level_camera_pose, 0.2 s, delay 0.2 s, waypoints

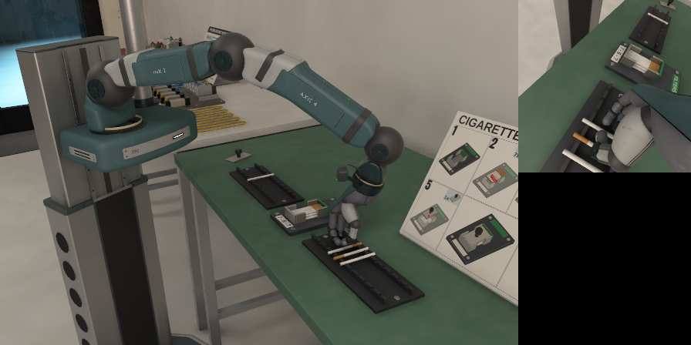R 144 563 917, -12 88 -46, -36 39 84, 4, tips 17 33 107, 18 62 108, 6 43 74. Base. Camera 590, -2 38 92, 100 6 0
R536641479488588454464539584004t500500500i500500500m500500500 B500500500

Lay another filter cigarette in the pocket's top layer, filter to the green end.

R536644479489588454464540584004t500500499i499500500 B501500500
